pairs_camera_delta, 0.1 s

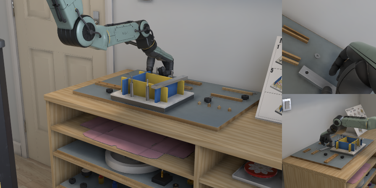R 76 -57 1674, 0 95 30, 78 -19 60, 16, tips 22 31 129, 23 79 130, 8 52 90, -13 48 80. Base. Camera 495, 0 -95 -31

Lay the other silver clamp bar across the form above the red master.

position x=+0 y=+6 z=+2 grip=-2 thumb thumb_x=+0 thumb_y=+1 thumb_z=+0 index index_x=+0 index_y=+0 index_z=+1 middle middle_x=+0 middle_y=+0 middle_z=-1 ring ring_x=+0 ring_y=+0 ring_z=-1 | base forward=+0 left=+0 turn_left=+0.0
